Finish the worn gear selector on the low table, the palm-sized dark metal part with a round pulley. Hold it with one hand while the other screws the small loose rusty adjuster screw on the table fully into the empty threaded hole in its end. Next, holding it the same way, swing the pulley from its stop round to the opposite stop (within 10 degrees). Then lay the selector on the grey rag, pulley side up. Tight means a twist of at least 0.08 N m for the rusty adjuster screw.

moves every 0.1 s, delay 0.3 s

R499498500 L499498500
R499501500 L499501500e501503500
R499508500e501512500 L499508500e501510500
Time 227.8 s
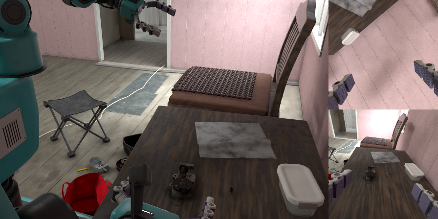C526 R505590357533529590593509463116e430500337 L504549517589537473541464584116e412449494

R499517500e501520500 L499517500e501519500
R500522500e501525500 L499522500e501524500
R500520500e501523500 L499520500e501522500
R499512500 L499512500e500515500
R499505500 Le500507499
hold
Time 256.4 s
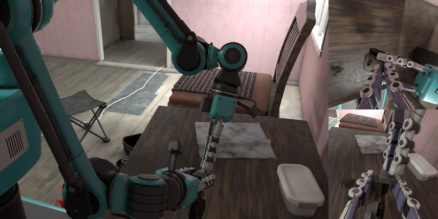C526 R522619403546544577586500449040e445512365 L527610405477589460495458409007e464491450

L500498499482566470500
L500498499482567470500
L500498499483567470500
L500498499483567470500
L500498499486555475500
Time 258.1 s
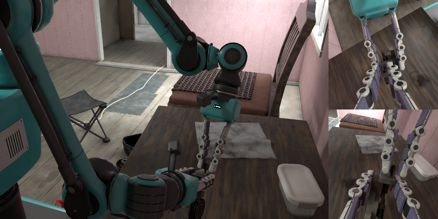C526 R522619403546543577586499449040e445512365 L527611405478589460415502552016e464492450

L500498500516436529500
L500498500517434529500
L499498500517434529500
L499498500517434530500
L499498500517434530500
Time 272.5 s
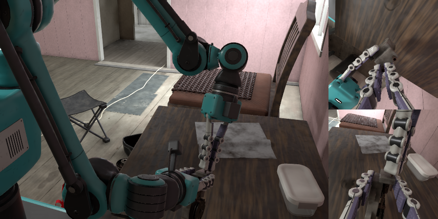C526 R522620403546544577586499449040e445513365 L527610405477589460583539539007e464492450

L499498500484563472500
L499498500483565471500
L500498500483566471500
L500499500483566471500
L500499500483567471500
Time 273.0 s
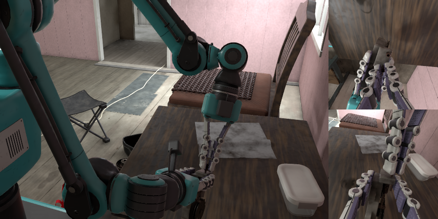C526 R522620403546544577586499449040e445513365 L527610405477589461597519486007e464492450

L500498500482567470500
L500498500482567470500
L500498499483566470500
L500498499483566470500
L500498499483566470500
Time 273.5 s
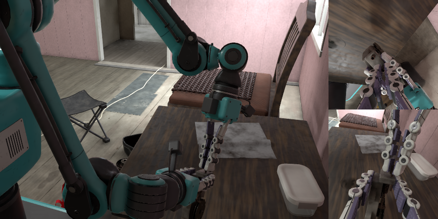C526 R522620403546544577586500449040e445512365 L527611405477589460535470411007e464492450

L500498499483567470500
L500498500483567470500
L499498499483567470500
L499498499482567470500
L499498499482567471500
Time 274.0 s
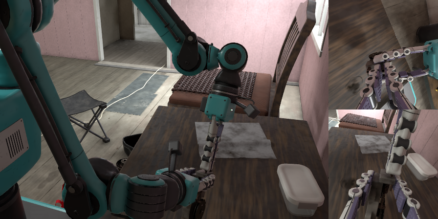C526 R522619403546544577586500449040e445512365 L527611405477589461439455434007e464492450

L499498499482567471500
L500498499483563472500
L499498499488546479500
L499498499493526488510
L499498499497510495509
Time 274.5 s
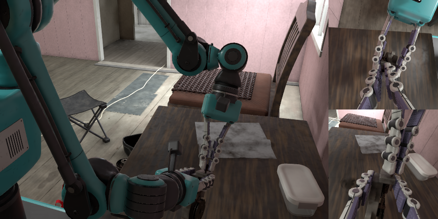C526 R522619403546544577586500449040e445512365 L527611405477589461403481514007e464492450

hold
hold
hold
hold
L499498501505480509500
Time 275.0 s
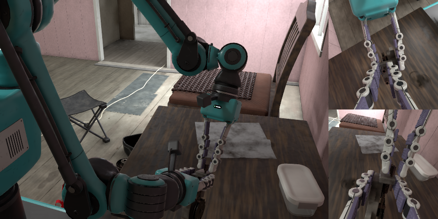C526 R522620403546543577586499449040e445513365 L527611405477589460415502552016e464492450

L499498501511459519500
L499498501515442526500
L499498500517436528500
L499498500517434529500
L499498500517434529500
L500498500517434529500
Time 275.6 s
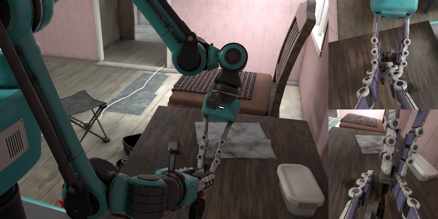C526 R522620403546543577586499449040e445513365 L527611405477589460403484520016e464492450

L500498500517434530500
L499498500517433530500
L499498500517433530500
L499498500517433529500
L499498500517434529500
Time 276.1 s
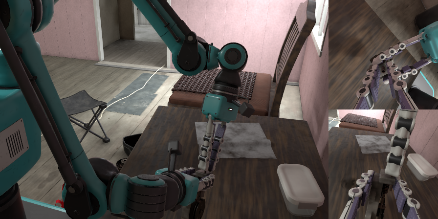C526 R522619403546543577586499449040e445513365 L527610405477589461441455433016e464492450

L499499500517434529500
L499499500517434530500
L499498500517433530500
L499498500517433530500
L499498500517433529500
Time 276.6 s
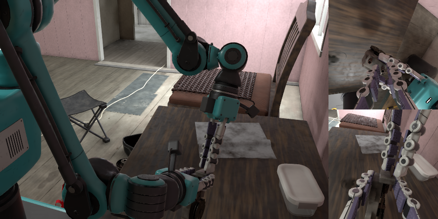C526 R522619403546543577586499449040e445513365 L527610405477589460537471412016e464492450

L499498500517434529500
L499498500517434529500
L499498500516437528500
L499498500512454520500
L500498500507474512500
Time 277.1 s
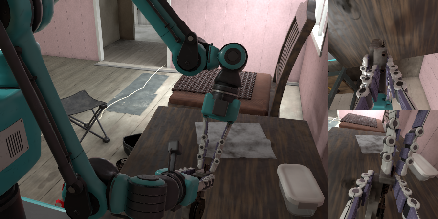C526 R522620403546543577586499449040e445513365 L527611405477589460597516479016e464492450

hold
L499499500501497501484
L499499500500499500500
hold
hold
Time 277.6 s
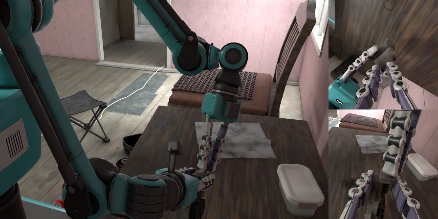C526 R522619403546543577586499449040e445513365 L527610405477589460584539538016e464492450

L499498500499503498500
L499498500495521491500
L499498500490541482500
L499498500486556475500
L499498500484563472500
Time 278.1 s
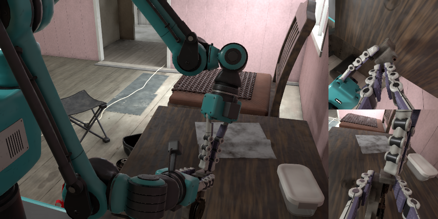C526 R522620403546544577586499449040e445513365 L527611405477589460584539538007e464492450

L499498500483565471500
L500498500483566471500
L500498500483567471500
L500499500483567470500
L500499500482567470500
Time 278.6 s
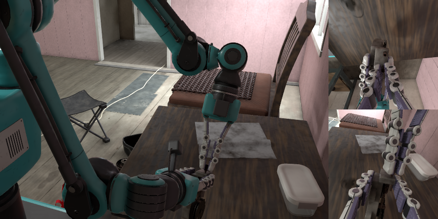C526 R522619403546544577586499449040e445512365 L527611405477589461594510468007e464492450

L499498500482567470500
L500498499483567471500
L500498499483566470500
L500498499483566470500
L499498500483566470500
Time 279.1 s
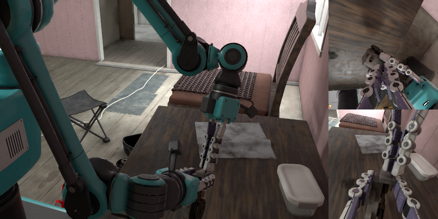C526 R522620403546544577586500449040e445512365 L527611405477589460525466409007e464492450

L499498500483567470500
L499498499483567470500
L500498499483567471500
L500498499482567471500
L500498499482567471500
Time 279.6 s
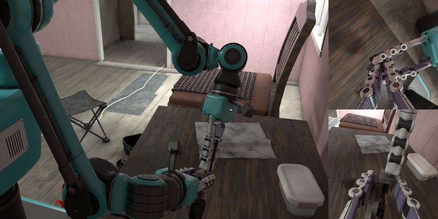C526 R522619403546544577586500449040e445512365 L527611405477589461431457441007e464492450

L499498499483563472500
L499498499488546479500
L499498499493526488510
L499498499497511495509
hold
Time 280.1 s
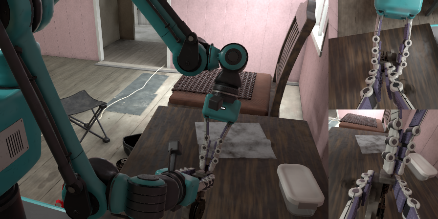C526 R522619403546544577586500449040e445512365 L527611405477589461406490532007e464492450

hold
hold
hold
L499498501505479509500
L499498501510458519500
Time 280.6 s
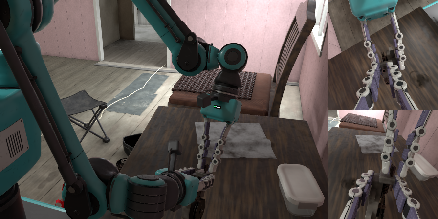C526 R522620403546543577586499449040e445513365 L527611405477589461415502553016e464492450

L499498501514442526500
L499498500516436528500
L499498500517434529500
L499498500517434529500
L500498500517433530500
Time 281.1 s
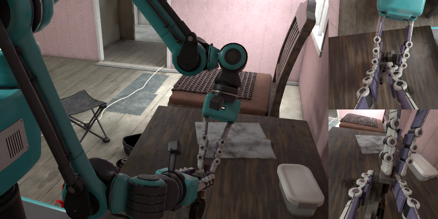C526 R522620403546543577586499449040e445513365 L527611405477589460403480511016e464492450

L500498500517433530500
L500498500517433530500
L499498500517434530500
L499499500517434530500
L499499500517434530500
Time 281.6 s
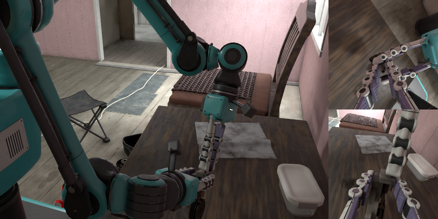C526 R522620403546543577586499449040e445513365 L527611405477589460459454421016e464492450

L499498500517433529500
L499498500517433529500
L499498500517433529500
L499498500517434530500
L499498500517434530500
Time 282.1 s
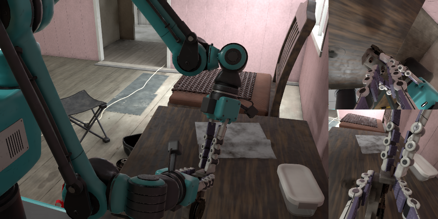C526 R522620403546543577586499449040e445513365 L527611405477589460547474416016e464492450

L499498500517434530500
L499498500517433529500
L499498500516437528500
L499498500512454520500
hold
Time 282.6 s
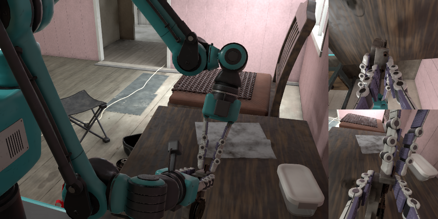C526 R522620403546543577586499449040e445513365 L527611405477589460597520489016e464492450

L499499500503489504500
L499499500501496501484
L499498500500499500500
hold
hold
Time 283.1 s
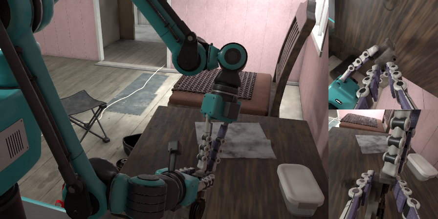C526 R522620403546543577586499449040e445513365 L527611405477589460584538539016e464492450

hold
hold
L500498500499503499500
L499498500495521491500
L499498500490541482500
L499498500486556475500
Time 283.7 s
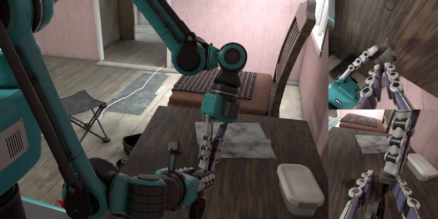C526 R522619403546543577586499449040e445513365 L527611405478589460584539539007e464492450

L499498500484563472500
L500499500483565471500
L500499500483566471500
L500498500483567471500
L499498500483567470500
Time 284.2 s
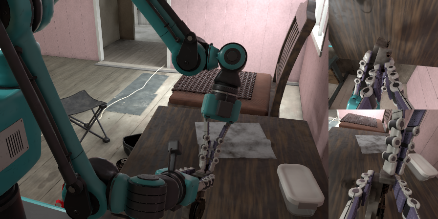C526 R522619403546544577586499449040e445512365 L527611405477589461597519486007e464492450

L499498500483567470500
L499498499482567470500
L500498499483567470500
L500499499483566470500
L500499500483566470500
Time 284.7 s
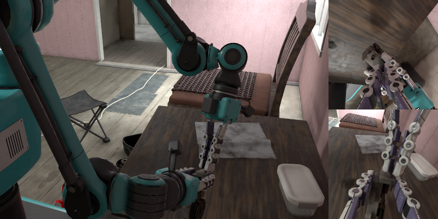C526 R522620403546544577586500449040e445512365 L527611405477589461544473414007e464492450

L500498500483566470500
L500498500483567470500
L499498499483567470500
L499498499483567470500
L499498499482567471500
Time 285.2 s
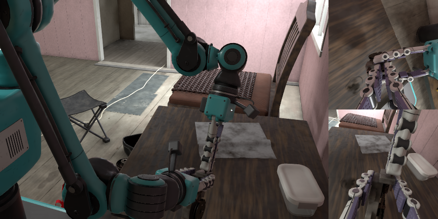C526 R522620403546544577586500449040e445512365 L527611405477589461447455428007e464492450

L499498499482567471500
L500498499483563472500
L499498499488546479500
L499498500493526488510
L499498500497510495509
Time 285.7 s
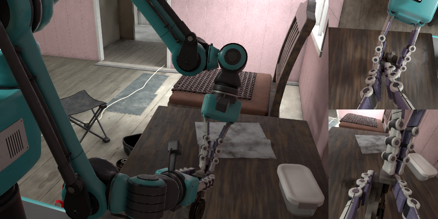C526 R522619403546544577586500449040e445512365 L527611405477589461403481514007e464492450

hold
hold
hold
hold
L499498500505480509500
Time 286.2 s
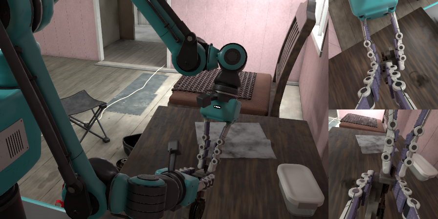C526 R522619403546543577586499449040e445513365 L527611405477589460415502552016e464492450

L499498500511459519500
L500498500515442526500
L500498500516436529500
L499498500517434529500
L499498500517434529500
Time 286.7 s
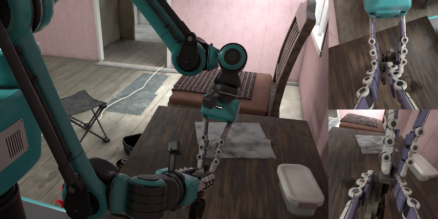C526 R522620403546543577586499449040e445513365 L527611405477589460405488529016e464492450

L499498500517434529500
L499499499517434530500
L499499500517434530500
L499498500517433530500
L499498500517433529500
